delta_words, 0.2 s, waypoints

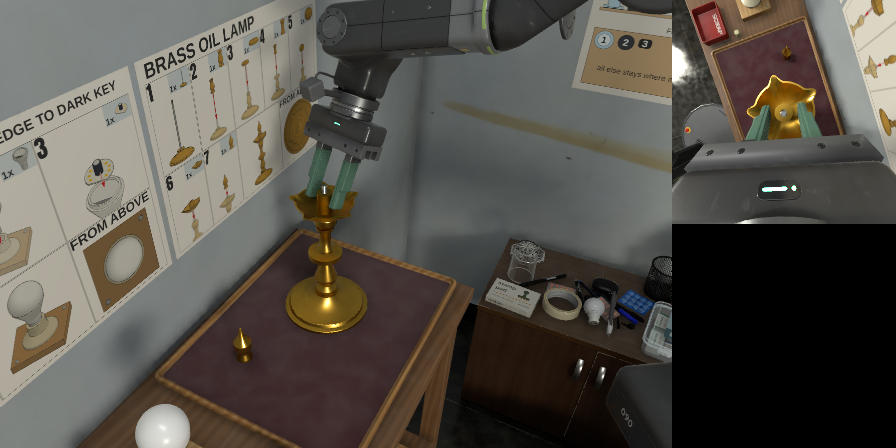R -17 463 703, -30 90 -33, -73 0 68, 38. Camera 693, 0 59 81, 100 0 0

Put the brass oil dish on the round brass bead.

R right 0 tipaway 0 close 1
